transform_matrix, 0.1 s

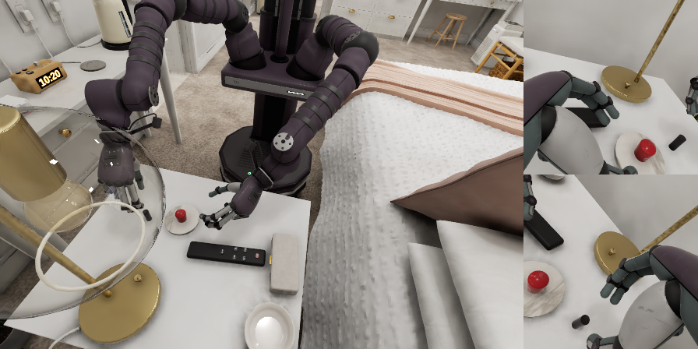R 829 -234 766, 0 0 -100, 93 37 0, 46, tips 15 11 139, 24 72 141, 6 72 140, -9 32 70, -22 32 63. L 798 -50 745, 10 -82 -56, -99 -12 0, 61, tips 15 -4 140, 24 -80 141, 7 -81 141, -9 -32 70, -22 -32 63. Camera 1145 123 1298, -67 -8 -74, -21 97 8
right matrix: -0.375 0.927 -0.001 0.829 0.927 0.375 0.002 -0.234 0.003 0.000 -1.000 0.766; gripper: 0.046; thumb: 0.015 0.011 0.139; index: 0.024 0.072 0.141; middle: 0.006 0.072 0.140; ring: -0.009 0.032 0.070; little: -0.022 0.032 0.063
left matrix: 0.067 -0.993 0.101 0.798 -0.557 -0.122 -0.821 -0.050 0.828 -0.001 -0.561 0.745; gripper: 0.061; thumb: 0.015 -0.004 0.140; index: 0.024 -0.080 0.141; middle: 0.007 -0.081 0.141; ring: -0.009 -0.032 0.070; little: -0.022 -0.032 0.063

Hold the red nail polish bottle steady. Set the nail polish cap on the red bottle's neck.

right matrix: -0.385 0.923 0.003 0.835 0.923 0.385 0.004 -0.231 0.002 0.005 -1.000 0.750; index: 0.024 0.073 0.141; middle: 0.006 0.073 0.140; ring: -0.009 0.033 0.070
left matrix: 0.067 -0.992 0.109 0.807 -0.535 -0.128 -0.835 -0.073 0.842 -0.002 -0.539 0.730
